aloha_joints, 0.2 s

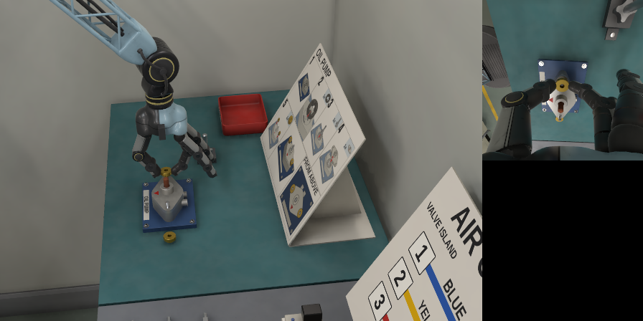R joints -1 36 4 105 -4 40 17, 709 50 76, -1 0 -100, 99 -16 -1, 21, tips 0 -24 175, 30 104 172, 0 20 178, -30 104 172. Torso joints 487. Camera 537 -1343 1091, 20 79 -58, 96 -27 -3
[-0.021, 0.635, 0.072, 1.827, -0.067, 0.692, 0.289, 0.14, 0.000, -0.024, 0.175, 0.030, 0.104, 0.172, 0.000, 0.020, 0.178, -0.030, 0.104, 0.172, 0.487]

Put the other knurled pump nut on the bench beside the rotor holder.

[-0.020, 0.627, 0.073, 1.826, -0.066, 0.700, 0.288, 0.04, 0.000, -0.013, 0.172, 0.030, 0.099, 0.175, 0.000, 0.003, 0.171, -0.030, 0.099, 0.175, 0.487]
